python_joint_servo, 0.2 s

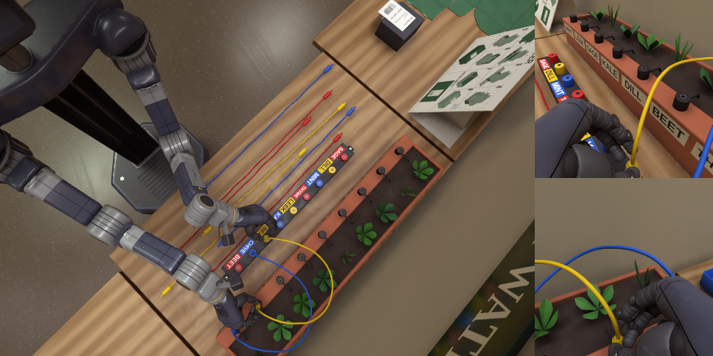R joints -11 72 -13 38 -6 -63 75, 795 -37 1000, 39 45 -80, 75 -66 -1, 5, tips 16 37 123, 24 61 125, 5 52 120, -10 41 62, -22 40 55. L joints -24 49 5 71 -43 -86 96, 679 117 948, 57 -16 -80, -27 -96 0, 11, tips 16 -35 123, 24 -61 125, 6 -62 125, -10 -41 64, -21 -39 58. Torso joints 532. Base. Camera 690 94 1932, -13 16 -98, 71 70 2
right.servo_j([-0.190, 1.262, -0.230, 0.666, -0.102, -1.096, 1.313])
right.gripper.move(0.005)
right.move_thumb(0.016, 0.037, 0.123)
right.move_index(0.024, 0.061, 0.125)
right.move_middle(0.005, 0.052, 0.120)
right.move_ring(-0.010, 0.041, 0.062)
right.move_little(-0.022, 0.040, 0.055)
left.servo_j([-0.419, 0.859, 0.088, 1.239, -0.758, -1.499, 1.676])
left.gripper.move(0.011)
left.move_thumb(0.016, -0.035, 0.123)
left.move_index(0.024, -0.061, 0.125)
left.move_middle(0.006, -0.062, 0.125)
left.move_ring(-0.010, -0.041, 0.064)
left.move_little(-0.021, -0.039, 0.058)
torso.move(0.532)
base.move(0.000, 0.000, 0.000)

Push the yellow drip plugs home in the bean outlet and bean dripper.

right.servo_j([-0.170, 1.265, -0.220, 0.781, -0.091, -1.202, 1.276])
right.gripper.move(0.026)
right.move_thumb(0.015, 0.028, 0.125)
right.move_index(0.024, 0.067, 0.125)
right.move_middle(0.007, 0.070, 0.126)
right.move_ring(-0.010, 0.041, 0.063)
right.move_little(-0.022, 0.040, 0.057)
left.servo_j([-0.405, 0.882, 0.094, 1.358, -0.749, -1.591, 1.567])
left.gripper.move(0.024)
left.move_thumb(0.015, -0.028, 0.124)
left.move_index(0.024, -0.066, 0.124)
left.move_middle(0.007, -0.066, 0.126)
left.move_ring(-0.010, -0.041, 0.066)
left.move_little(-0.021, -0.039, 0.060)
base.move(0.000, 0.000, -0.001)
